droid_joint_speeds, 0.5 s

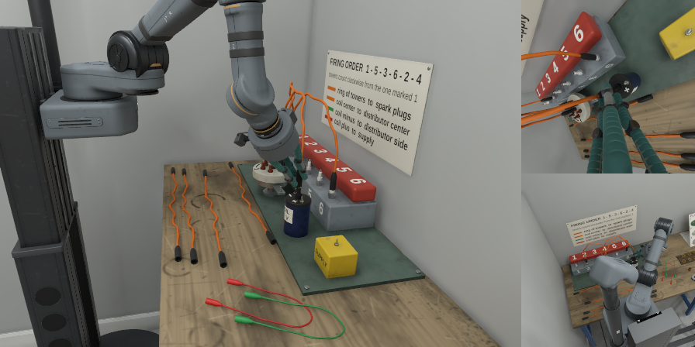R joints 44 4 46 127 -78 -46 53, 529 -220 175, 54 36 -76, 15 -93 -33, 20. Torso joints 937. Base. Camera 174 -991 515, 29 88 -37, 95 -31 3

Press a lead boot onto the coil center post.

[-0.01, 0.01, 0.06, -0.03, 0.04, 0.00, -0.05, 0.92, 0.000, 0.000, 0.000, 0.000]
